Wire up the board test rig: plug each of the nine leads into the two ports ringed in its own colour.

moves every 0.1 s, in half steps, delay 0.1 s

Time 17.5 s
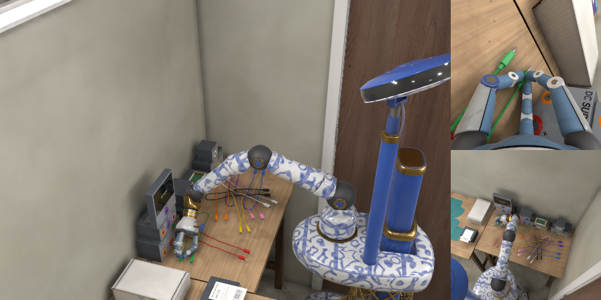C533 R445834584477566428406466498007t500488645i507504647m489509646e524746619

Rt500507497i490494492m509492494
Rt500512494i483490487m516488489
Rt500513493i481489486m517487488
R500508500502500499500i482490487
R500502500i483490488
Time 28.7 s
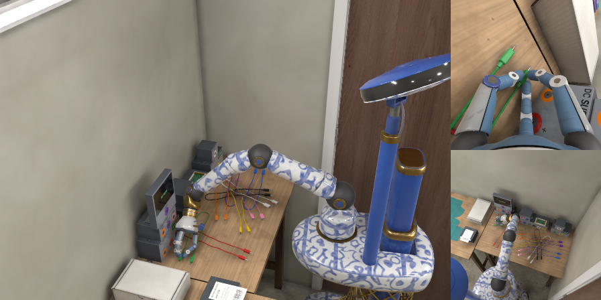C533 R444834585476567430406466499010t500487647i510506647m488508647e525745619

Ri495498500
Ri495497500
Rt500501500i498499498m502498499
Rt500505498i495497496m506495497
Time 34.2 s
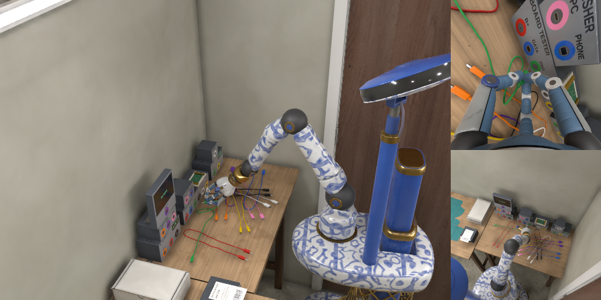C533 R471822656428569509479466592003t500488645i503502645m490507646e556712625

R532508622505536496500
R537510623504532499500
R538510620503526503500
R542512619502516508500
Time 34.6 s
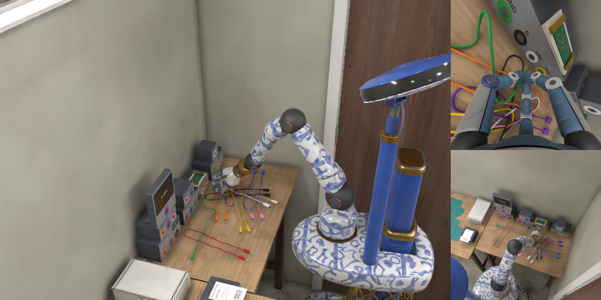C533 R479824682433569527501464593003t500488645i503502645m490507646e556714630

R544514618504508511500t500507496i498499499m508491494e510528566
R542514606502502514500t500506498i499500500m506492496e517532572
R532514588502498514500t500506497m506492495e515536567
R516514570502496512500m506493496
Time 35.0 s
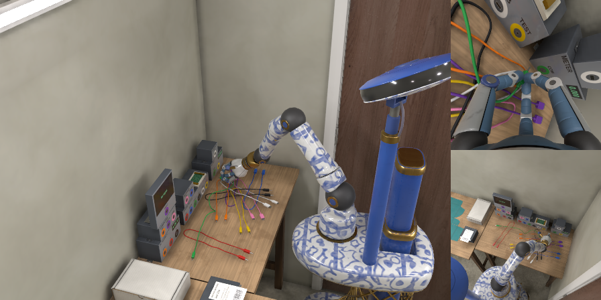C533 R488826705430563532509463593004t500487646i503502645m489507646e557720643

R502514554501496510500
R492512534
R489508518
R491504505
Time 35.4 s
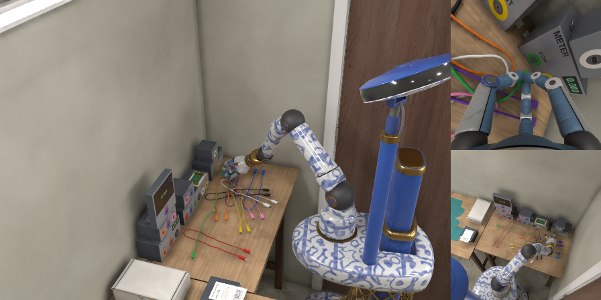C533 R488829715425559530509463593004t500487646i503502645m489507646e558727652

R494500502
R498498501501500502500
hold
R500500500
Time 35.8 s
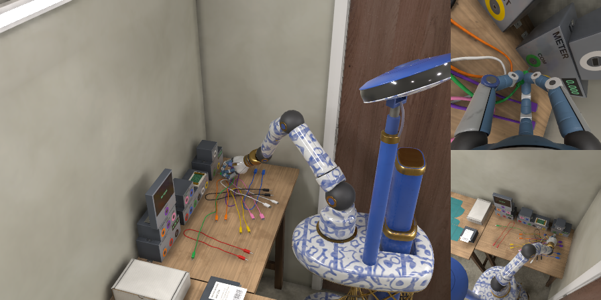C533 R488829716425559530509463593004t500487646i503502645m489507646e558728652

hold
R497500499
R489498499499500498500
R482496502499498496500
R484496503499498496500
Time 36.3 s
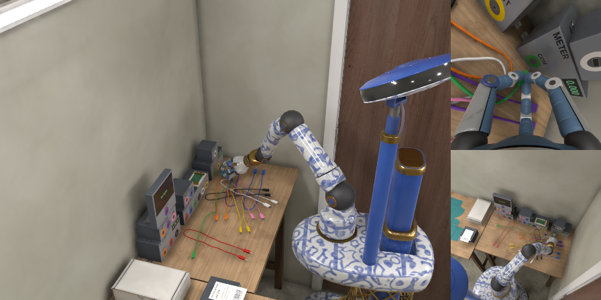C533 R487829715425559530509463593004t500487646i503502645m489507646e557728652

hold
hold
hold
R498498501
R496498501
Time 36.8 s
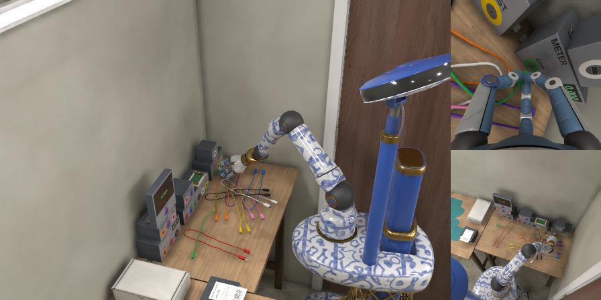C533 R485829716426560529507464593004t500487646i503502645m489507646e557729652

R494498502
R492500502
R490500503
R490500503
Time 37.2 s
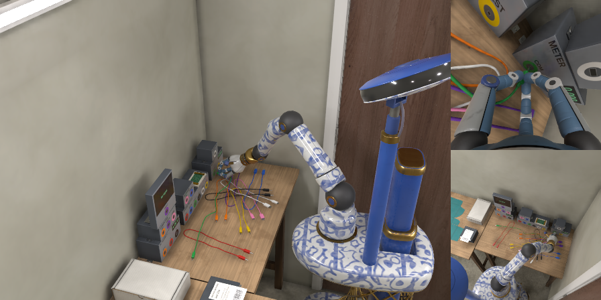C533 R483829716426560529507464593004t500487646i503502645m489507646e557729652

R490500503
R490500503t500507497i499498499m508493495
Rt500508496m509492494
Rt500506497i500499499m507493495
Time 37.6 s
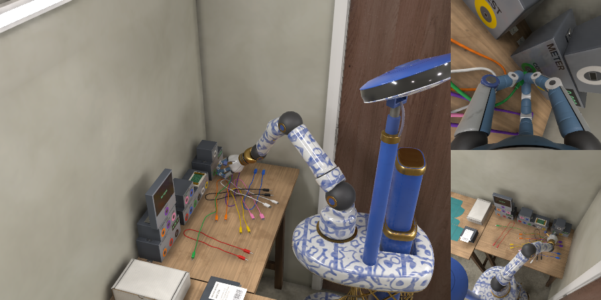C533 R482829717426561529507464593003t500488645i503502645m489507646e556730653

Ri497499498
Rt500507497i496498497m508492495
R496500501t500510495i491496494m511491493
R494500502t500515492i487493490m517487488
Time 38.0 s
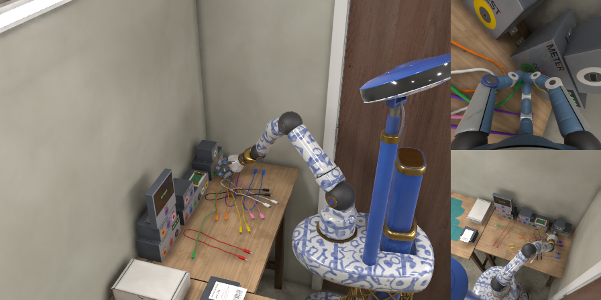C533 R482829717426561529507464593003t500488645i503501644m490507645e556730653

R490500501i487493490m518486487
Rt500515492
Ri489493492
R494502502t500511494i490494492m516489489
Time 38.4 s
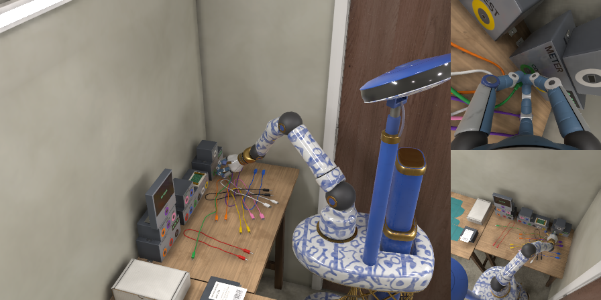C533 R481828717426560530507464593000t500491644i499499641m491507645e556730653

R494498502t500506497i495497497m510493494
R494500502t500495502i506504505m496501502
R496500501t500499501i505503504m499499501
R496500501t500506497i497499498m508494495
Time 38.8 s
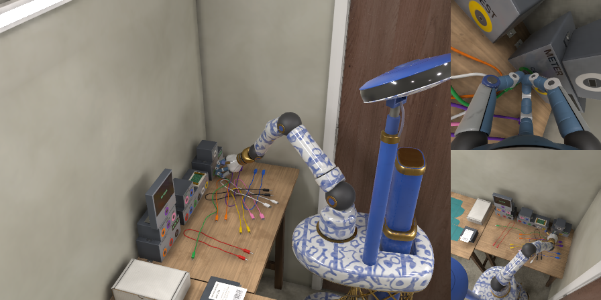C533 R480829717426560529507464593000t500488645i500499642m491507645e555731653

R500500500t500514493i488493491m517489489
Rt500515492i485491489m518489488
Ri485492489
hold
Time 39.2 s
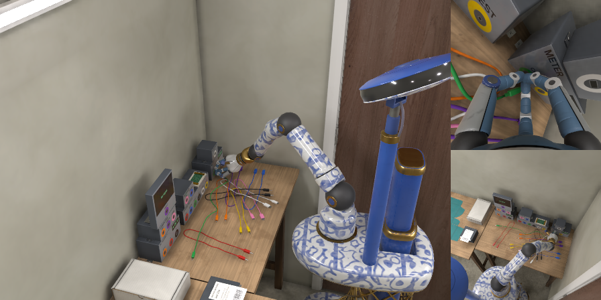C533 R479829717426560529507464593000t500490645i502500643m492504644e555731653

hold
Rt500499501i503503503m499501502
Rt500500501i502503503
Ri502503503m500500502
R502498499t500498500i505504502m498501500
R510490497500502500500t500492500i512508501m494503500
R520480496497504499500t500491500i512507500m492504499
R528470495489512499500
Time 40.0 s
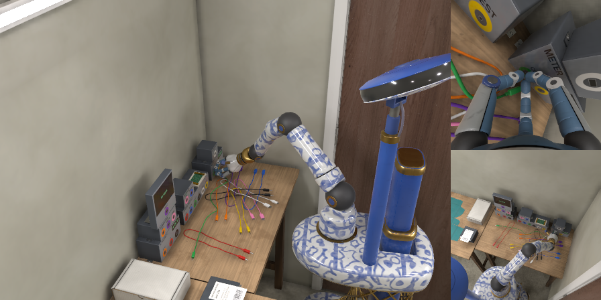C533 R480828717426560530508464593008t500487646i507505647m489506647e556730653

R534466500479524498500
R535466504471536501500m499501500
R532468507467542502500i501500500
R528472508468546504500t500501500
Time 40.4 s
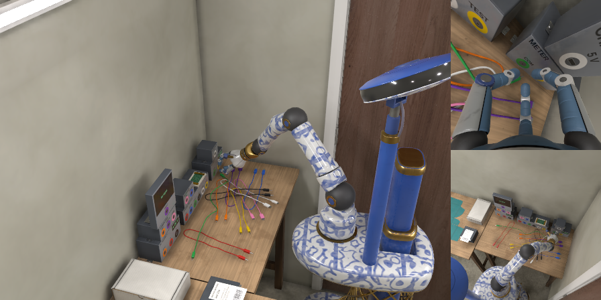C533 R487822717431565533523476594024t500480646i516511647m482509646e561723649

R524476509468548506500i500499500
R519480507469548508500
R516484505469550510500
R513486502470550512500
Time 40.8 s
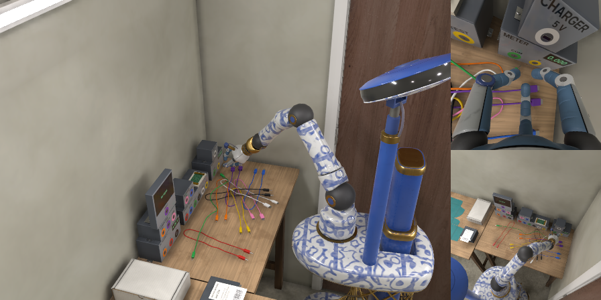C533 R492817719440570539554499584023t500481646i517510647m483510646e566718647

R512490498473550513500
R508490498473550515500e503490489
R506492494474552517500e492490482
R503494491476552518500e495494485
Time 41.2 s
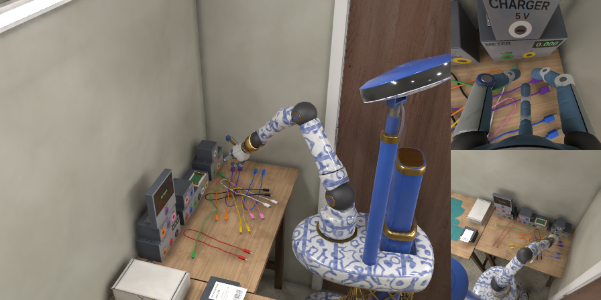C533 R495814719448573545579520558023t500481646i517510646m483510646e568716645

R501496489478550522500e513496500
R500498487480550523500e521500512
R496496489481550525500e516500512
R493498483481550527500e509502510
